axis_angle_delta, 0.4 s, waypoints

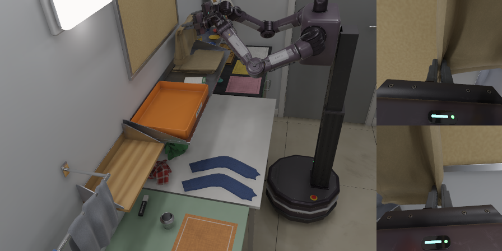R 790 -82 636, 98 0 -22, 22 0 98, 7. L 789 111 634, 98 1 -21, -21 0 -98, 7. Base. Camera 156 1899 1324, 28 -75 -59, -95 -29 -8

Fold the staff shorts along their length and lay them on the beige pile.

right position: 3.5 0.0 -0.8; rotation: 0.16 -0.99 0.01 0.3; gripper: 0.7
left position: 3.5 0.1 -0.8; rotation: -0.44 -0.87 0.21 0.4; gripper: 0.6
base: 0.0 0.0 0.0
